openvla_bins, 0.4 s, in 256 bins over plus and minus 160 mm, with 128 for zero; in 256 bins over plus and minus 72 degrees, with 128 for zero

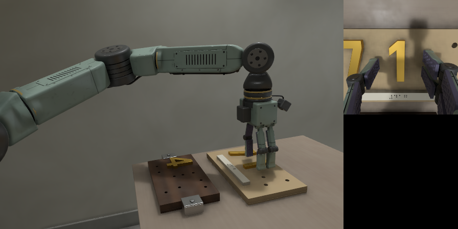R 217 106 602, 8 96 26, 21 23 -95, 64. Camera 320, -8 -96 -26

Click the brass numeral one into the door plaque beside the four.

128 133 130 128 128 128 56
